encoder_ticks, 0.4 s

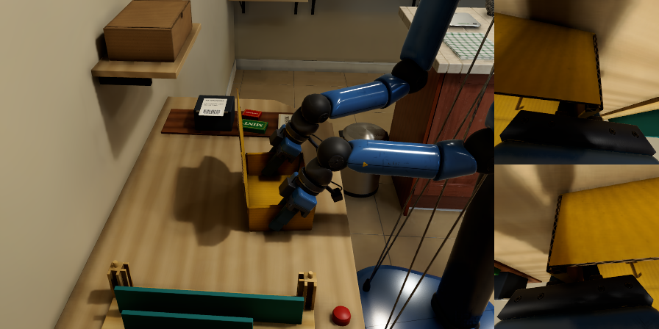R joints -20 6 87 -18 -66 29, 563 -103 26, 52 -11 -85, 10 99 -7, 23. L joints -12 6 86 -5 -60 7, 586 123 28, 55 -3 -84, 11 99 3, 14. Torso joints 831. Base. Camera 771 907 755, -12 -81 -57, -99 15 0
1815,2119,3036,1841,1294,2372,23,1908,2122,3031,1986,1362,2125,14,831,0,0,2048

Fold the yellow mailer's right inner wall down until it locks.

1824,2108,3089,1860,1284,2369,34,1892,2131,2981,1940,1404,2146,23,830,0,0,2049
